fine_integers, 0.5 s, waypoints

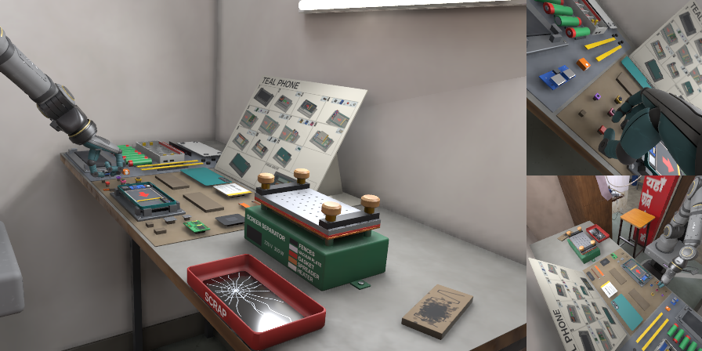R 405 193 22, 1 -1 -100, 100 -1 1, 5, tips 15 27 90, 15 52 91, 5 36 62. Base. Camera 98 -946 353, 53 80 -26, 84 -54 4
40503,19262,2190,22251,22053,4,511,1479,2652,9039,1503,5197,9121,547,3649,6206,0,0,0

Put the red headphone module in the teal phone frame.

40549,19276,714,22312,22170,0,472,1472,2707,9045,1505,5195,9100,545,3653,6226,0,-14,1
